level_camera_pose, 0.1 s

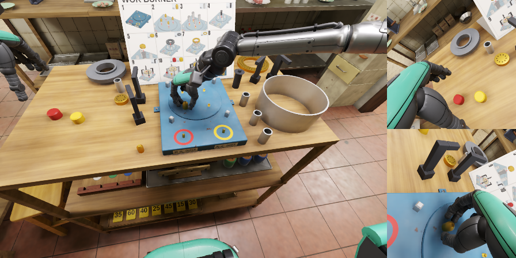R -18 367 398, 1 100 -2, -86 2 51, 24, tips 15 27 124, 24 66 125, 7 66 125, -10 41 66, -21 39 60. L -374 243 337, 0 100 0, 18 0 -98, 96, tips 15 12 123, 21 -106 124, 4 -106 125, -13 -107 122, -28 -104 102. Base. Head -10 42. Camera 422, 2 78 63, 100 -3 0
R496592350501600498414502551024t500500500i500500500m500500500r500500500l500500500 L406561334500600500518500402096t500500500i500500500m500500500r500500500l500500500 B500500500 E500500

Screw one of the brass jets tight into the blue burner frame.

R496592350501600499402501518024t499500500r500500499
